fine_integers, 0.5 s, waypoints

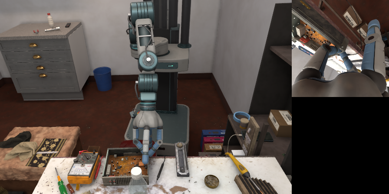R 761 56 39, 50 5 -86, -10 100 0, 0, tips 0 -7 156, 106 0 152, 0 8 156, -104 0 153. Camera 1348 179 652, -83 -17 -52, -17 98 -4
76104,5642,3857,-1247,26128,360,0,0,-730,15612,10556,0,15240,0,768,15643,-10354,0,15266

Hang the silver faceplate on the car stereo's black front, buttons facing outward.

75541,5975,3942,-1134,26133,329,0,0,953,14532,9734,0,15574,0,-1877,13748,-9754,0,15566
